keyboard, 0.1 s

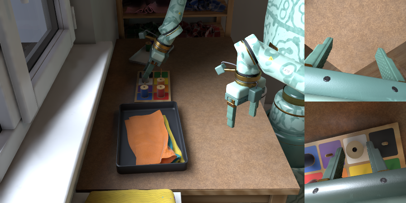R -42 656 1232, -47 88 2, 3 -1 100, 41. L 248 588 811, 1 100 0, 82 -1 57, 80. Base. Camera 715, -1 54 84, 100 3 0

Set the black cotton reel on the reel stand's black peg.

R> d5 r9 w2
